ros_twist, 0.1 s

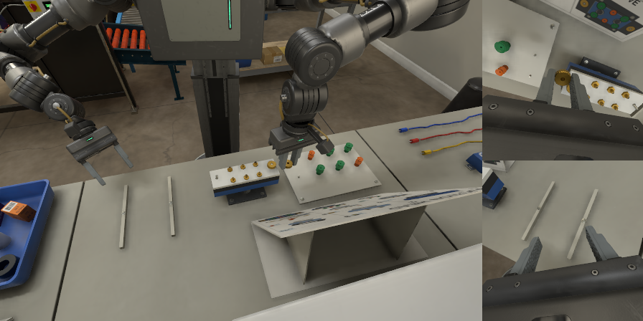R 470 -250 915, 53 55 -65, 71 -71 -1, 72. L 475 228 953, 0 1 -100, 36 -93 -1, 25. Camera 867 91 1429, -64 2 -76, 2 100 0

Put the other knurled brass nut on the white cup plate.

right_twist: {linear: {x: 0.000, y: 0.000, z: 0.000}, angular: {x: 0.00, y: 0.00, z: 0.00}}
right_gripper: {position: 0.072}
left_twist: {linear: {x: 0.018, y: -0.225, z: 0.020}, angular: {x: 0.00, y: 0.00, z: 0.00}}
left_gripper: {position: 0.000}
